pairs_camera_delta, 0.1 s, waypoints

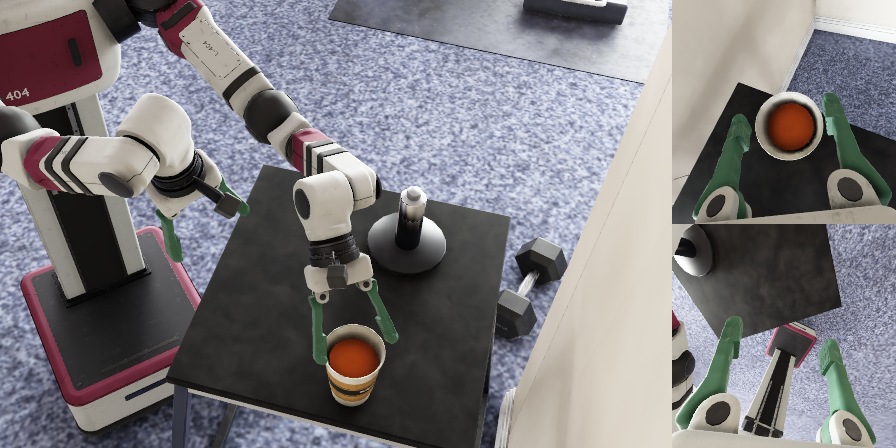R -178 5 1070, 15 55 82, -78 58 -24, 96. L 27 168 1089, 23 97 12, -94 25 -24, 90. Camera 1857, 2 -64 -77

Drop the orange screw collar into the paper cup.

R: position x=+0 y=+0 z=+0 rotation rx=-0.2 ry=+0.3 rz=+0.1 | L: position x=+1 y=-27 z=-17
